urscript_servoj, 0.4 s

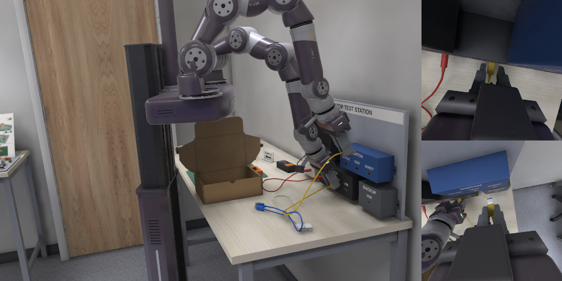R joints -2 32 40 97 -29 -18 12, 492 -143 224, 44 16 -89, 34 -94 -1, 14. L joints -32 72 30 68 72 -22 -22, 485 20 57, 44 16 -89, 34 -94 0, 27. Torso joints 908. Base. Camera 219 -1294 540, -12 97 -22, 99 11 -7
servoj([-0.0312, 0.5628, 0.6906, 1.6948, -0.5127, -0.3074, 0.2167]) # right
rq_move(218) # right
servoj([-0.5563, 1.2492, 0.5243, 1.1799, 1.2544, -0.3909, -0.3827]) # left
rq_move(182) # left
set_torso([0.908])
set_base([0.000, 0.000, 0.0000])

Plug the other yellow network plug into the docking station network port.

servoj([-0.1164, 0.5852, 0.7484, 1.6332, -0.3607, -0.3176, 0.1450]) # right
rq_move(255) # right
servoj([-0.5777, 1.1087, 0.5928, 1.2780, 1.2186, -0.4036, -0.3211]) # left
